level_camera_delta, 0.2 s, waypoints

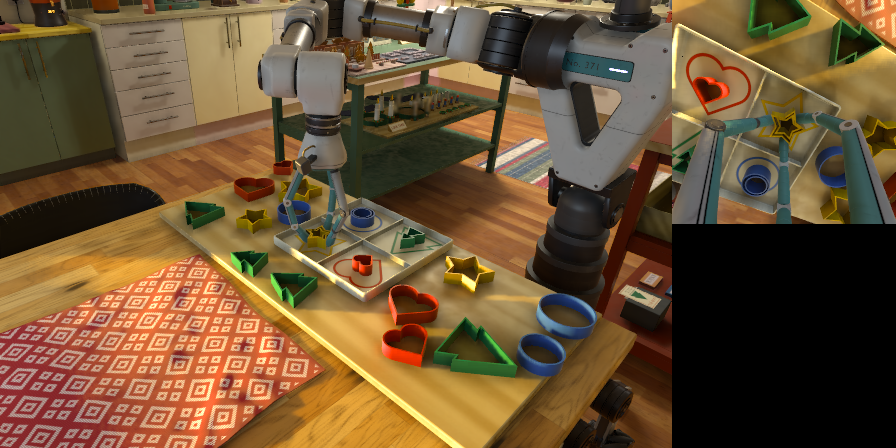R -24 470 772, -2 100 -2, -63 0 77, 33, tips 0 -23 199, 22 12 200, -18 10 199. Base. Camera 503, 0 50 87, 100 -1 0

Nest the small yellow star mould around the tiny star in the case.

R500500500500500500485t500502499i491497497m506500498
